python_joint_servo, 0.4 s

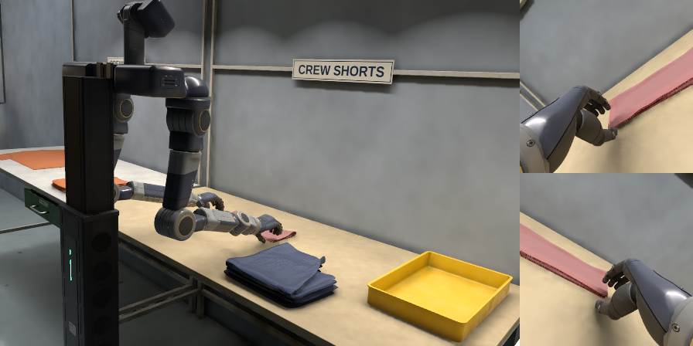R joints -22 -6 14 79 -46 -1 56, 531 -139 31, 56 16 -81, 82 -1 57, 37, tips 15 21 124, 21 73 125, 4 73 125, -13 73 122, -28 75 109. L joints 18 -7 -21 82 -56 -6 55, 535 170 43, 57 1 -82, -82 -1 -57, 36, tips 15 -21 125, 21 -73 125, 4 -72 125, -12 -73 121, -27 -75 109. Torso joints 699. Base. Camera -688 -1223 612, 71 67 -20, 69 -72 6
right.servo_j([-0.387, -0.105, 0.247, 1.371, -0.810, -0.014, 0.985])
right.gripper.move(0.037)
right.move_thumb(0.015, 0.021, 0.124)
right.move_index(0.021, 0.073, 0.125)
right.move_middle(0.004, 0.073, 0.125)
right.move_ring(-0.013, 0.073, 0.122)
right.move_little(-0.028, 0.075, 0.109)
left.servo_j([0.312, -0.115, -0.373, 1.424, -0.984, -0.100, 0.965])
left.gripper.move(0.036)
left.move_thumb(0.015, -0.021, 0.125)
left.move_index(0.021, -0.073, 0.125)
left.move_middle(0.004, -0.072, 0.125)
left.move_ring(-0.012, -0.073, 0.121)
left.move_little(-0.027, -0.075, 0.109)
torso.move(0.699)
base.move(0.000, 0.000, 0.000)

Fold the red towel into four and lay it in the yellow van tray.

right.servo_j([-1.238, -0.202, 0.955, 1.572, -0.291, -0.370, 0.613])
right.gripper.move(0.038)
left.servo_j([0.011, -0.103, -0.074, 1.583, -0.178, -0.365, 0.191])
left.move_index(0.020, -0.073, 0.125)
left.move_middle(0.003, -0.072, 0.125)
left.move_ring(-0.013, -0.072, 0.122)
